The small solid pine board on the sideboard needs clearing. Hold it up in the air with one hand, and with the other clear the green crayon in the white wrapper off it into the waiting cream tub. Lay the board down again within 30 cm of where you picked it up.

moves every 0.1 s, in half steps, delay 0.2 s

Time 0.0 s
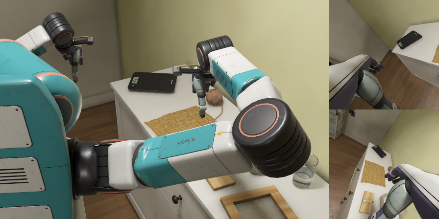C535 R521650474500600500495500600093t515490622i521603619m504605623r487605619l472601598e539600370 L424662544500600500505500400093t515510622i521397619m504395623r487394619l472398598e358644481

hold
R500504500e504510500 L500504500e503510501
R500514500e512532504 L500514500e508534503
R500528500e515552505 L500530500e511556506
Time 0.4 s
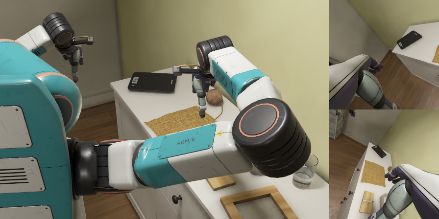C535 R521650474500600500495500600093t515490622i521603619m504605623r487605619l472601598e539601370 L424662544500600500505500400093t515510622i521397619m504395623r487394619l472398598e358645481

R501540502e513562506 L500540500e511566506
R500548500e510562504 L500550500e511572506
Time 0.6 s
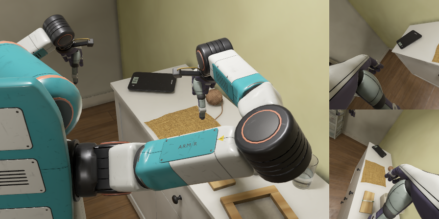C535 R521653475500600500495500600093t515490622i521603619m504605623r487605619l472601598e541606370 L424665544500600500505500400093t515510622i521397619m504395623r487394619l472398598e359651482

R498546501e506556504 L500548500e510568504
R499542498e503550503 L500542500500500500500e509558507
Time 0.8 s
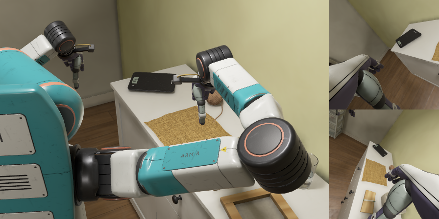C535 R521659475500600500495500600093t515490622i521603619m504605623r487605619l472601598e542613371 L424671544500600500505500400093t515510622i521397619m504395623r487394619l472398598e360659483

R499536498e501546502 L500536500e507550506
R500534500e499544503 L500534500e507550506
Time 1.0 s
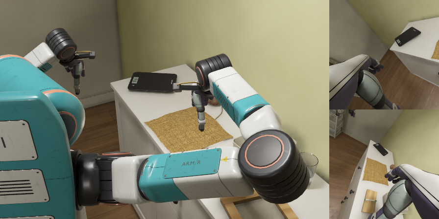C535 R521664475500600500495500600093t515490622i521603619m504605623r487605619l472601598e543619371 L424676545500600500505500400093t515510622i521397619m504395623r487394619l472398598e361666483

R500536500e499544503 L499538498e507554508
R500538500e499546503 L500538500e507554508
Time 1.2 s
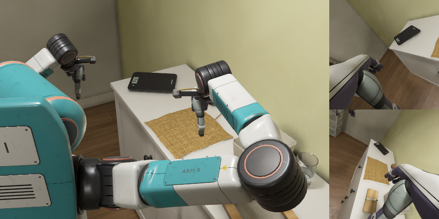C535 R521668475500600500495500600093t515490622i521603619m504605623r487605619l472601598e543624371 L424680545500600500505500400093t515510622i521397619m504395623r487394619l472398598e362672484

R499538498e499546503 L500536500e507552508
R499534498e498544501 L499536498e507552508
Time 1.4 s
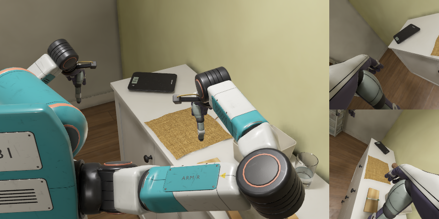C535 R521672475500600500495500600093t515490622i521603619m504605623r487605619l472601598e543629371 L424685545500600500505500400093t515510622i521397619m504395623r487394619l472398598e362678485

R499534498e498544501 L499536498e507552508
R500536500e498546501 L500536500e509554507
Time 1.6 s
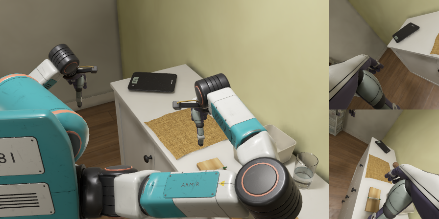C535 R521676475500600500495500600093t515490622i521603619m504605623r487605619l472601598e542634371 L424689545500600500505500400093t515510622i521397619m504395623r487394619l472398598e363684485

R502536499e498548501 L501534497e512556508
R501530497e498548501 L501528497e514552509
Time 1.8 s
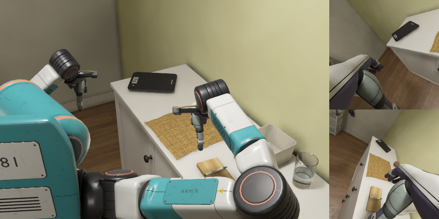C535 R521680475500600500495500600093t515490622i521603619m504605623r487605619l472601598e542639371 L424693545500600500505500400093t515510622i521397619m504395623r487394619l472398598e364690486

R499518496e498540501 L499514498e516542509
R499504496e500520500 Le515522505
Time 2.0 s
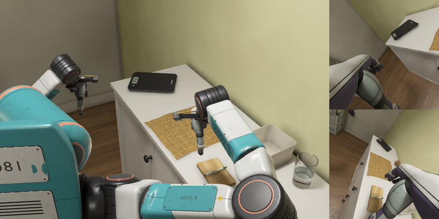C535 R521684475500600500495500600093t515490622i521603619m504605623r487605619l472601598e542645371 L424696544500600500505500400093t515510622i521397619m504395623r487394619l472398598e366696487

hold
L499498498
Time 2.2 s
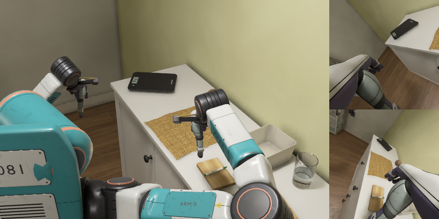C535 R521685475500600500495500600093t515490622i521603619m504605623r487605619l472601598e542648371 L424697544500600500505500400093t515510622i521397619m504395623r487394619l472398598e367699488

hold
hold
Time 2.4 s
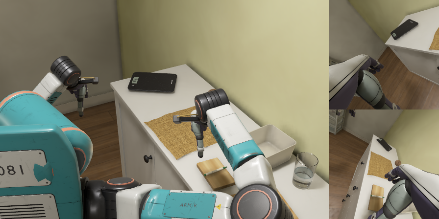C535 R521684474500600500495500600093t515490622i521603619m504605623r487605619l472601598e542647371 L424696544500600500505500400093t515510622i521397619m504395623r487394619l472398598e367698488

Ri500501500
Rt500495499i500507497m500503498r500501500
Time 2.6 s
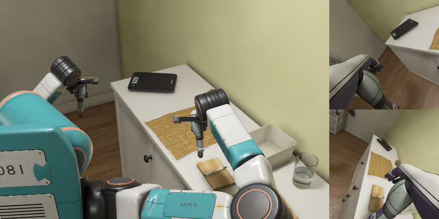C535 R521685474500600500495500600093t515490622i521603619m504605623r487605619l472601598e542647371 L424696544500600500505500400093t515510622i521397619m504395623r487394619l472398598e367698488

Rt500485496i500516491m500512494r500507496l500503498
Rt500478489i500521485m500520486r500517490l499509494
Rt500478486i500520483m500520485r500523484l498516486
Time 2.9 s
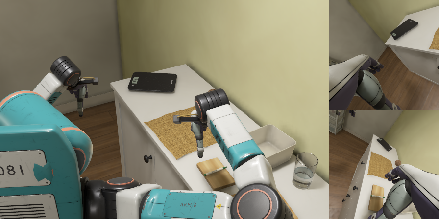C535 R521685474500600500495500600093t515488622i521607618m504607622r487606619l472602598e542647371 L424697544500600500505500400093t515510622i521397619m504395623r487394619l472398598e367698488

Rt500485487r500520483l498517484
Rt498494492m500509492l497514484
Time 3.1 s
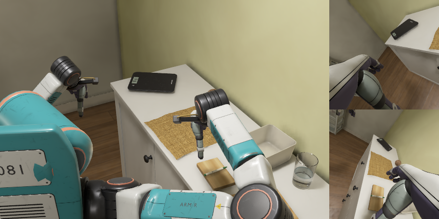C535 R521685474500600500495500600093t515473616i521621609m504620614r487617614l471607595e542647371 L424697544500600500505500400093t515510622i521397619m504395623r487394619l472398598e367699488

Rt499498496l498508490
Rt500499498i500501499m500503497
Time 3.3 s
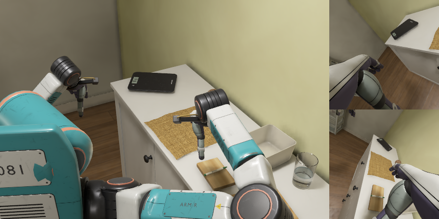C535 R521685474500600500495500600093t515464608i521629600m504628607r487630603l470618584e542647371 L424697544500600500505500400093t515510622i521397619m504395623r487394619l472398598e367699488

R501504504500498500500
R510518513500494500500
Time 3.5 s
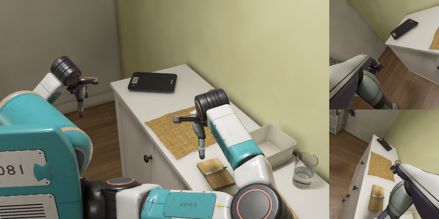C535 R521685474500600500495500600093t514463606i521630599m504632604r487633600l468623577e542647371 L424697544500600500505500400093t515510622i521397619m504395623r487394619l472398598e367699488

R523534525500488500500
R534552538500482500500
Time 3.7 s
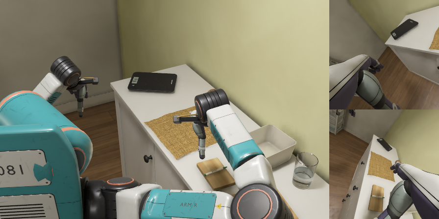C535 R522685475500600500494500600093t514463605i521630599m504632603r487633600l468624577e543648372 L424697544500600500505500400093t515510622i521397619m504395623r487394619l472398598e367699488

R539564549500480500500
R542572552500478500500
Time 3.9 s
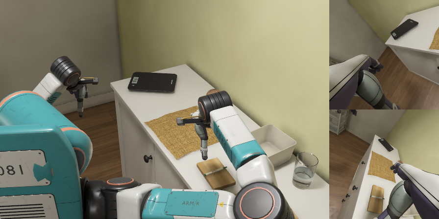C535 R525690479500600500488500599093t515463605i521631599m504632603r487633599l468624577e546651376 L424697544500600500505500400093t515510622i521397619m504395623r487394619l472398598e367699488

R542576550502478499500
R537580545502480499500
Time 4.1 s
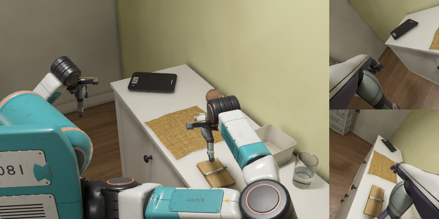C535 R529698484499600500480500598093t515463605i521631599m504632603r487633599l468624577e549655382 L424697544500600500505500400093t515510622i521397619m504395623r487394619l472398598e367699488

R530586538499484498500
R520590524499488498500
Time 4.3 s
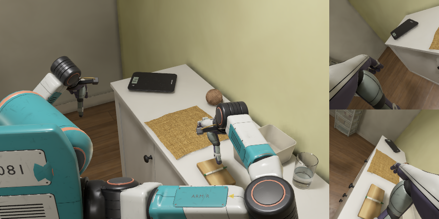C535 R534707490499600500472500596093t515463605i521631599m504632603r487633599l468624577e552659388 L424697544500600500505500400093t515510622i521397619m504395623r487394619l472398598e367699488

R512584514502492499500
R507564506
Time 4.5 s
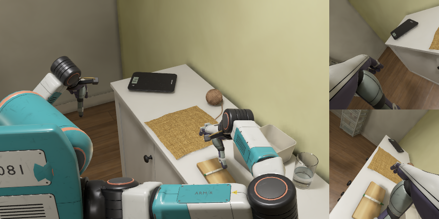C535 R537717494500600499466501594093t515463605i521631599m504632603r487633599l468624577e554661392 L424697544500600500505500400093t515510622i521397619m504395623r487394619l472398598e367699488

R502544499
R499520498
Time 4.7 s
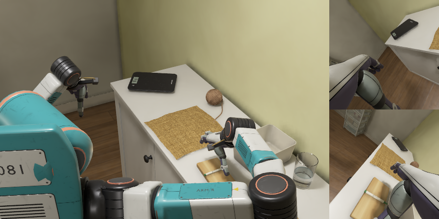C535 R538726495500600500464500593093t515463605i521631599m504632603r487633599l468624577e554663394 L424697544500600500505500400093t515510622i521397619m504395623r487394619l472398598e367699488

hold
hold
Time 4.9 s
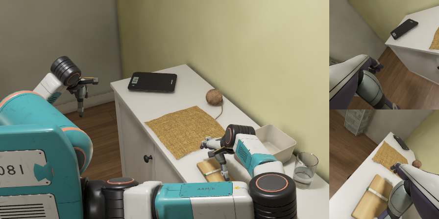C535 R538730495500600500464500593093t515463605i521631599m504632603r487633599l468624577e554663394 L424697544500600500505500400093t515510622i521397619m504395623r487394619l472398598e367699488

hold
hold
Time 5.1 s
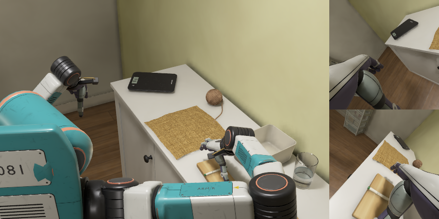C535 R538730495500600500464500593093t515463605i521631599m504632603r487633599l468624577e554663394 L424697544500600500505500400093t515510622i521397619m504395623r487394619l472398598e367699488

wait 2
R501514502497500499500
R502530506
R502538506497500499500
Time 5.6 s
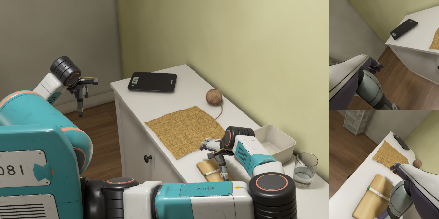C535 R538730495500600500464500593093t515463605i521631599m504632603r487633599l468624577e555663395 L424697544500600500505500400093t515510622i521397619m504395623r487394619l472398598e367699488

R501536502
R498530501
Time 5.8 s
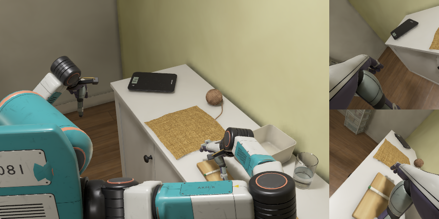C535 R539734496500600499464501593093t515463605i521631599m504632603r487633599l468624577e555664397 L424697545500600500505500400093t515510622i521397619m504395623r487394619l472398598e367699488

R499522498
R501512497
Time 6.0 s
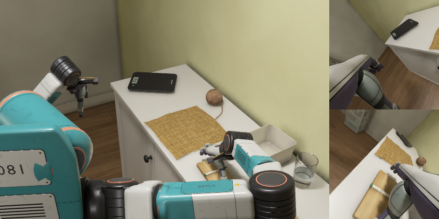C535 R539738496501600498464502593093t515463605i521631599m504632603r487633599l468624577e555665398 L424697544500600500505500400093t515510622i521397619m504395623r487394619l472398598e367699488

R500504500
hold
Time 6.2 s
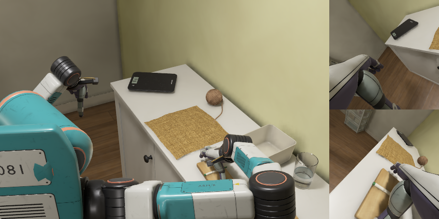C535 R539740496501600498464502593093t515463605i521631599m504632603r487633599l468624577e555665399 L424697544500600500505500400093t515510622i521397619m504395623r487394619l472398598e367699488

hold
Rt500501501i500498502m500498502r500497503l501499502
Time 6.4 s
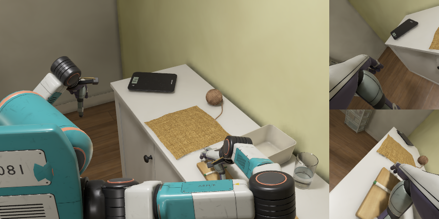C535 R539741496501600498464502593093t515463605i521631599m504632603r487633599l468624577e555665399 L424697544500600500505500400093t515510622i521397619m504395623r487394619l472398598e367699488

Rt500505503i500494505m500495505r500493506l502496506
Rt500508505i500491508m500492508r500490508l502494508
Rt500509508i500489509m500490509r500489509l503492510
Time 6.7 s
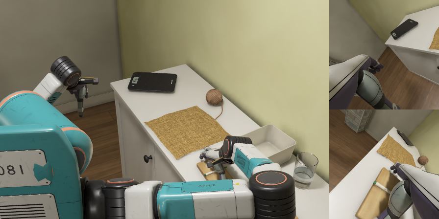C535 R539740496501600498464502593093t515463606i521630600m504631604r487631601l468623578e555665399 L424697544500600500505500400093t515510622i521397619m504395623r487394619l472398598e367699488

Rt500511508i500489509m500489509r500489509l502491509
Rt501504505i500499500m500498501r501500500l501496504
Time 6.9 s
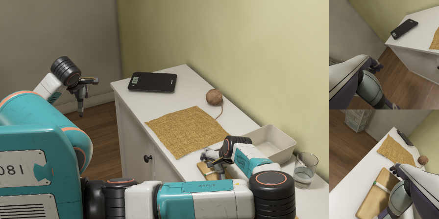C535 R539740496501600498464502593093t515468608i521624605m504626609r487625606l470619583e555665399 L424697544500600500505500400093t515510622i521397619m504395623r487394619l472398598e367699488

Rt500504501i500500499m500501498r500497501
Rt500505502i500500499
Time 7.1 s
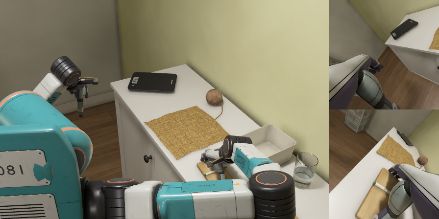C535 R539740496501600499464502593093t515469611i521621608m504621614r487622610l471614589e555665399 L424697544500600500505500400093t515510622i521397619m504395623r487394619l472398598e367699488

Rr500498501
Rt500508504i500495503m500496502r500501500l500498502
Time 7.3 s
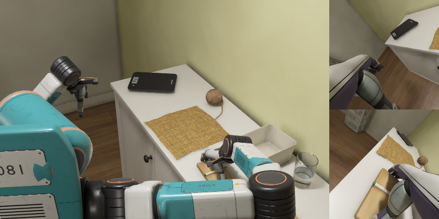C535 R539740496501600498464502593093t515469610i521622606m504623611r488622608l471614589e555665399 L424697544500600500505500400093t515510622i521397619m504395623r487394619l472398598e367699488

Rt500507504
Rr500499501
Rr500497502
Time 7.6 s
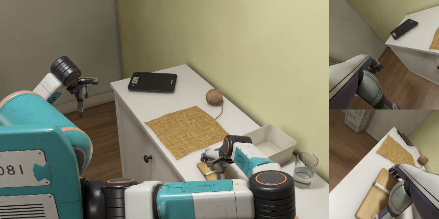C535 R539740496501600498464502593093t515470610i521622607m504623611r487623608l471613590e555665399 L424697544500600500505500400093t515510622i521397619m504395623r487394619l472398598e367699488

R497504499r500496502
R488504498500494500500
R478504498500486500500
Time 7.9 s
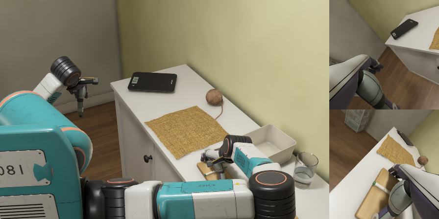C535 R539740496501600498464502593093t515471610i521622607m504622612r487623609l471612591e555665399 L424697544500600500505500400093t515510622i521397619m504395623r487394619l472398598e367699488

R471504498501482502500r501499500
R469504497501482502500
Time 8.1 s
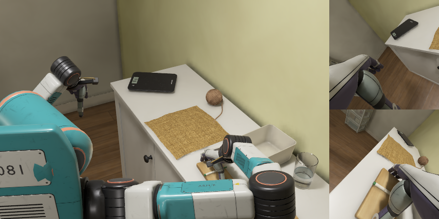C535 R537740496502600498461503592093t514471610i521621607m504622612r487622609l471612591e556665399 L424697544500600500505500400093t515510622i521397619m504395623r487394619l472398598e367699488

R467504498501482502500
R467504498501482502500t502506504i500497502r500501500
